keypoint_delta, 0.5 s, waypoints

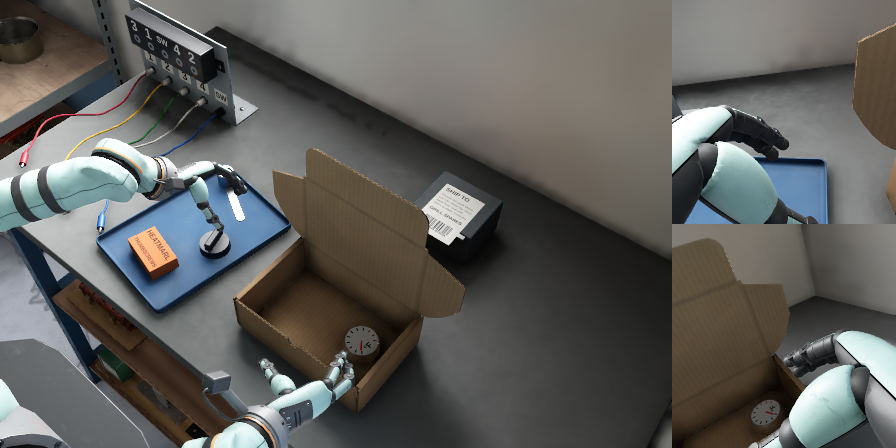R -31 769 421, -8 48 87, 100 2 9, 81, tips 13 -10 103, 18 89 104, 3 90 105. L -161 814 723, 56 81 -19, -32 0 -95, 68, tips 12 1 105, 18 -79 105, 3 -80 105. Base. Camera 928, 1 76 65, 100 -1 0

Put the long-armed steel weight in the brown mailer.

R501500500 L480516614519508539471508539t500500500i500500500m500500500 B500500500
